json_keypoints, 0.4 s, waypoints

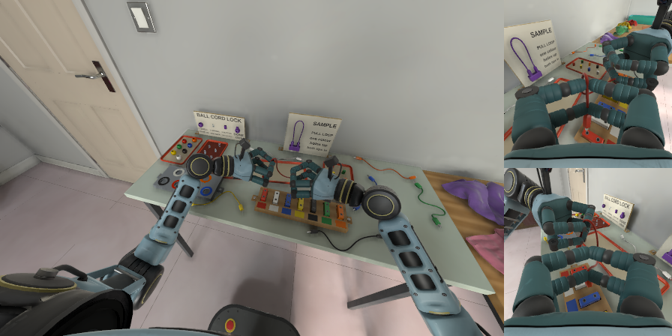R 483 -15 148, 40 89 -24, 91 -41 0, 0, tips 19 -3 110, 19 6 111, -19 5 110, -19 -5 111. L 506 32 148, 43 -87 -25, -90 -44 0, 0, tips 19 7 110, 19 -9 110, -19 -6 108, -19 5 108. Base. Camera 132 16 514, 69 16 -71, 22 -97 0
{"right": {"points": [435.5, -121.6, 176.5, 474.1, -11.2, 147.6, 492.4, -19.4, 147.5], "thumb": [18.6, -3.1, 110.2], "index": [18.6, 5.8, 111.2], "middle": [-18.6, 5.4, 110.2], "ring": [-18.6, -5.4, 110.5]}, "left": {"points": [454.4, 136.6, 177.4, 497.1, 28.0, 147.9, 515.0, 36.9, 147.9], "thumb": [18.6, 6.9, 110.1], "index": [18.6, -8.8, 109.9], "middle": [-18.6, -5.7, 108.5], "ring": [-18.6, 5.3, 108.4]}, "base": [0.0, 0.0, 0.000]}

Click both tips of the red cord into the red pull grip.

{"right": {"points": [434.5, -120.1, 177.2, 473.1, -9.8, 148.2, 491.3, -17.9, 148.2], "thumb": [18.6, 11.5, 96.3], "index": [18.6, -15.8, 88.2], "middle": [-18.6, -14.4, 89.6], "ring": [-18.6, 15.0, 89.2]}, "left": {"points": [453.4, 138.1, 177.8, 495.9, 29.4, 148.4, 514.2, 38.4, 148.4], "thumb": [18.6, -1.5, 103.8], "index": [18.6, 3.4, 101.6], "middle": [-18.6, 2.8, 102.0], "ring": [-18.6, -3.1, 101.9]}, "base": [0.2, -0.4, 0.000]}
